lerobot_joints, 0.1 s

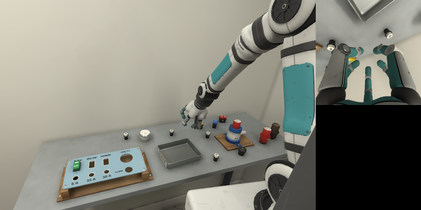R joints -5 16 124 6 9 -16, 608 54 104, 50 6 -86, 83 26 50, 50, tips 0 -33 146, 31 -10 147, 19 27 146, -20 26 146, -31 -10 146. Torso joints 665. Base. Camera -136 349 590, 88 -15 -46, -15 -99 2
{"j1.pos": -5.1, "j2.pos": 16.2, "j3.pos": 124.3, "j4.pos": 5.6, "j5.pos": 9.2, "j6.pos": -16.1, "grip.pos": 31, "thumb_x.pos": 0.0, "thumb_y.pos": -32.7, "thumb_z.pos": 146.2, "index_x.pos": 31.4, "index_y.pos": -10.1, "index_z.pos": 147.0, "middle_x.pos": 19.3, "middle_y.pos": 26.9, "middle_z.pos": 146.3, "ring_x.pos": -19.6, "ring_y.pos": 26.3, "ring_z.pos": 146.4, "little_x.pos": -31.5, "little_y.pos": -10.1, "little_z.pos": 146.3, "t1.pos": 664.7, "forward.pos": 0.0, "left.pos": 0.0, "turn_left.pos": 0.0}

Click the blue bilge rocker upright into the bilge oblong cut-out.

{"j1.pos": 0.8, "j2.pos": 19.9, "j3.pos": 119.4, "j4.pos": 3.5, "j5.pos": 12.3, "j6.pos": -31.2, "grip.pos": 31, "thumb_x.pos": 0.0, "thumb_y.pos": -32.7, "thumb_z.pos": 146.1, "index_x.pos": 31.6, "index_y.pos": -10.3, "index_z.pos": 147.1, "middle_x.pos": 18.8, "middle_y.pos": 27.0, "middle_z.pos": 146.2, "ring_x.pos": -19.8, "ring_y.pos": 26.3, "ring_z.pos": 146.4, "little_x.pos": -31.6, "little_y.pos": -10.0, "little_z.pos": 146.3, "t1.pos": 664.7, "forward.pos": 0.0, "left.pos": 0.0, "turn_left.pos": 0.0}
